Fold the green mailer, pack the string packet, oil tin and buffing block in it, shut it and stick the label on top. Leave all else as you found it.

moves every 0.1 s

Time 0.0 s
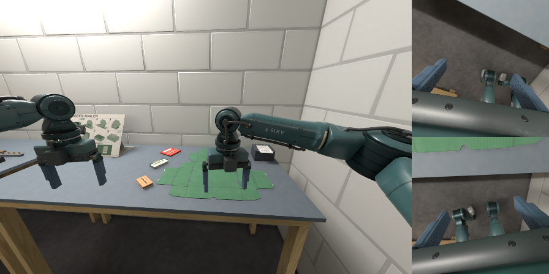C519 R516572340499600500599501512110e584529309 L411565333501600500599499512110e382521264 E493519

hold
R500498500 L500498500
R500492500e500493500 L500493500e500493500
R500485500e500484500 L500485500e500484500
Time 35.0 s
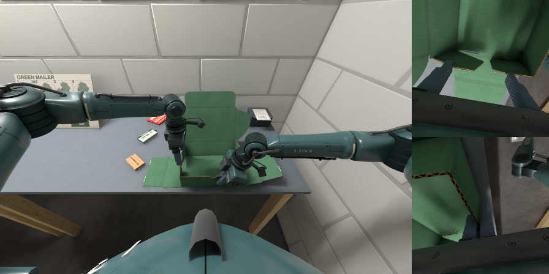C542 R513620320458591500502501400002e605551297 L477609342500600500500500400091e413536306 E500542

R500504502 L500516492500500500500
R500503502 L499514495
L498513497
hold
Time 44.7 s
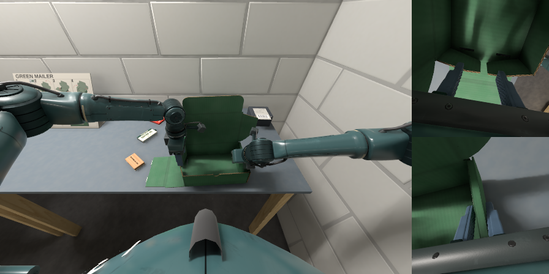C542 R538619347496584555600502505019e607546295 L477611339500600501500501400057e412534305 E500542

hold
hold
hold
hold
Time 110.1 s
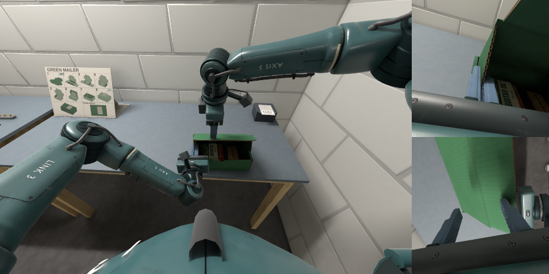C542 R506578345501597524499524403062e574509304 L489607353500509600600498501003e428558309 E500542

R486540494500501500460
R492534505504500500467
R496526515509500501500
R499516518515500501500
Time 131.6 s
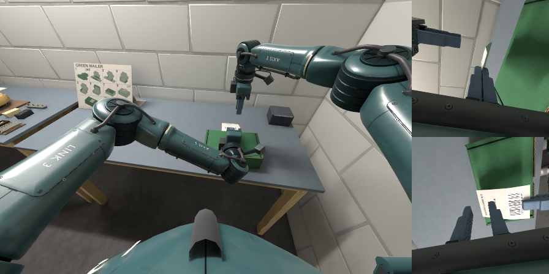C542 R535580377501600503488503401027e570523309 L528590357512517598498598483000e455546311 E500542

R500523499 L511521492
R499513500 L503515498
hold
hold
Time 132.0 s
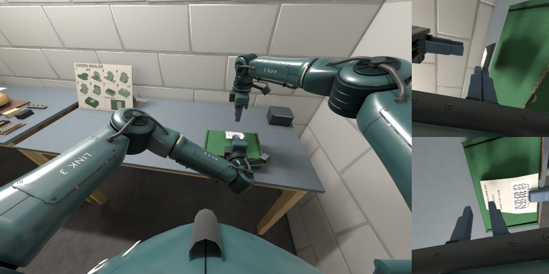C542 R535587377501600503489503401027e571526310 L531596355511517598498598483000e459550310 E500542

hold
R498510499501500500500 L498507498
R496521499502500500500 L496514496
R495527499502500500500 L495518495
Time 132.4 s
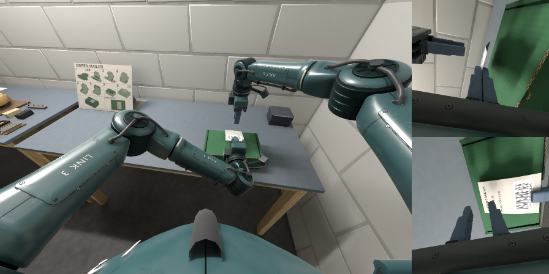C542 R534591377501600505489505401027e571528310 L531599354512517598498598483000e459552310 E500542

R495527499503500500500 L495519495
R497532499503500500500 L496517496e502509498
R499535499502500500500 L497512497e502504499
R500531499501500500500 L498506498
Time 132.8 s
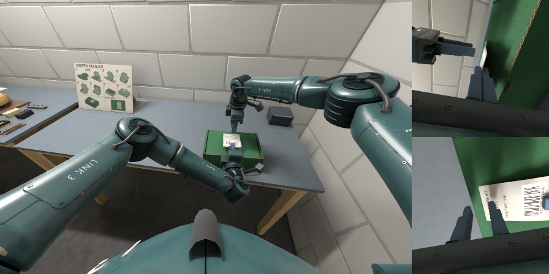C542 R533604377501600508489508401027e572533311 L529606352512517598498599483000e459556309 E500542

R499521500
R500510500
hold
R500505501
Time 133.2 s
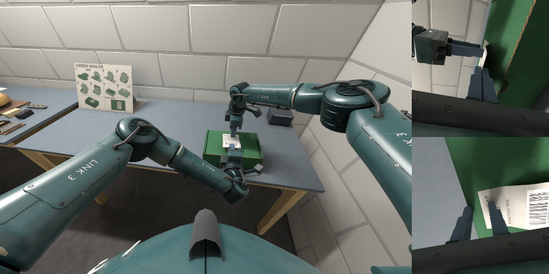C542 R533608377501600508489509401028e572535311 L529606352512517598498598483000e459556309 E500542

hold
hold
L500500500500500500513
hold
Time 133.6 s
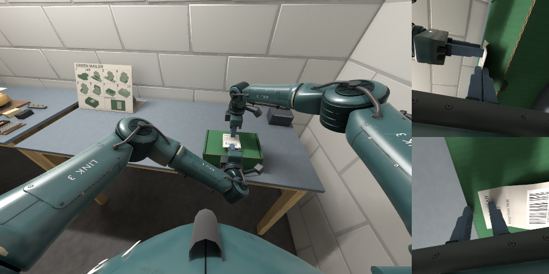C542 R533608377501600508489508401028e572536311 L529606352512517598498598483003e459556309 E500542

hold
hold
L500500497
L498497479
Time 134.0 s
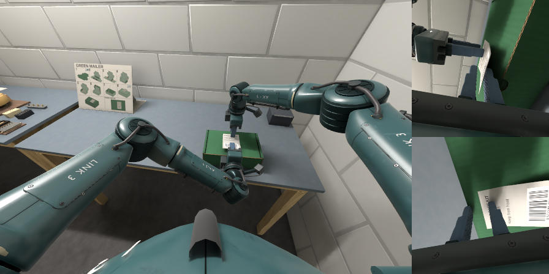C542 R533608377501600508489508401028e572536311 L529606352511517598498599483013e459556309 E500542

R500503500 L495493459
R500495497498500500500 L494490455498500501500e502498500
R499487491495500500500 L495490465497500501500e503496500
R497485476496500501500 L498493479498500500500
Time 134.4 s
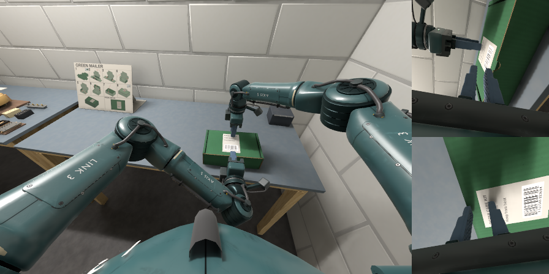C542 R533606375501600504489504401027e572534311 L527602335512520597497598480013e459555309 E500542

R496490462
R497501459e525484492
R497510466e517489493
R497516480e507501498
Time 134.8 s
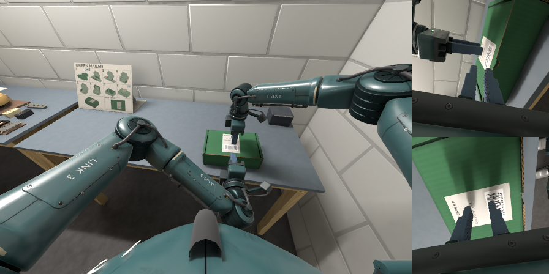C542 R531606360500600504489504401027e582528308 L527602333512520597498598480013e460555309 E500542

R499517493e501507501
R500512499499500500500
R500503500 L500500500
R500491500
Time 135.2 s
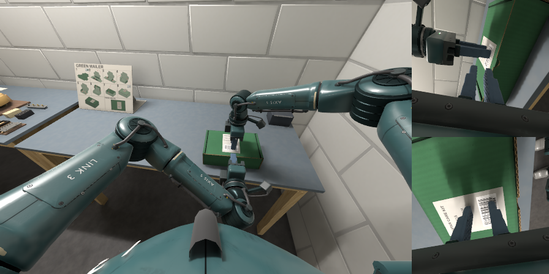C542 R531609358500600503489503401028e582529308 L527602333512520597498598480013e460555309 E500542

R500478500
R500479500
hold
hold
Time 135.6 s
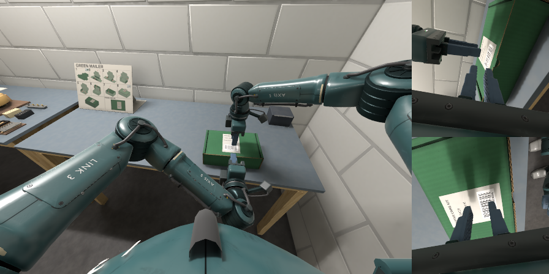C542 R531603358500600503489503401027e583526307 L527602333512520597498598480013e460555309 E500542

hold
R507482495500500500532 L493496498498500500540
R515462490 L486492496497500500540
R521448486 L481489495496500501540
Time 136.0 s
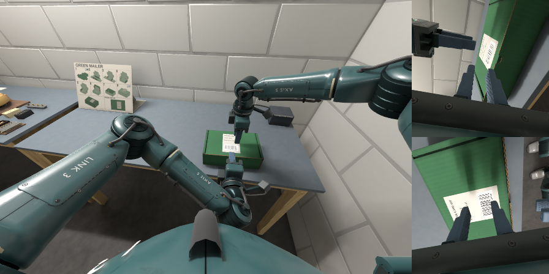C542 R534595356500600503489503401040e587522304 L524600332512523597498597478025e457554310 E500542

R522446485 L480489495496500501535
R519454487 L483491496
R514467490e512483486 L488494497498500500500
R508483495 L493496499
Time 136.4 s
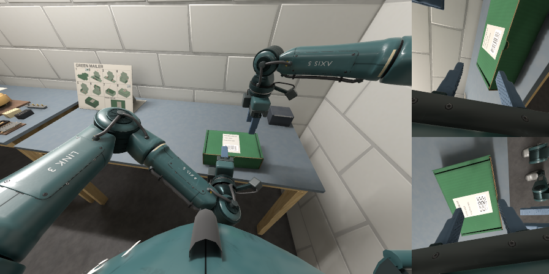C542 R542576350500600504489504401059e596513297 L517596331512527596497596473060e449550311 E500542

hold
R500500500
hold
R500500500
hold
L501501500
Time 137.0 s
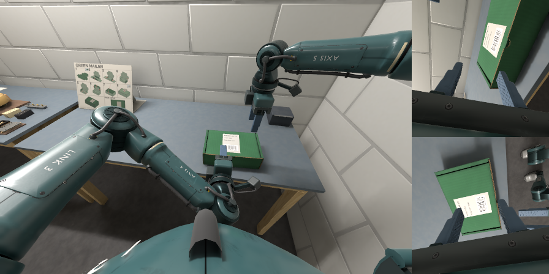C542 R542575350500600503489503401059e596512296 L516596331512527595497596473060e449550311 E500542

hold
hold
hold
hold
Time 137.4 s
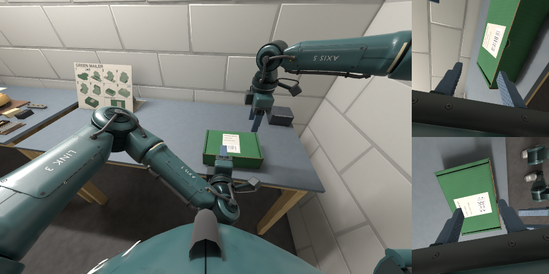C542 R542575350500600503489503401059e596512296 L516596331512527595497596473060e449550311 E500542

hold
hold
hold
hold
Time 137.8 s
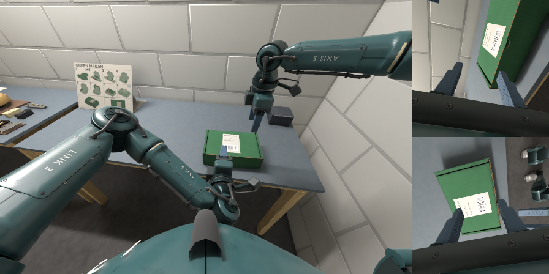C542 R542575350500600503489503401059e596512296 L516596331512527595497596473060e449550311 E500542

done
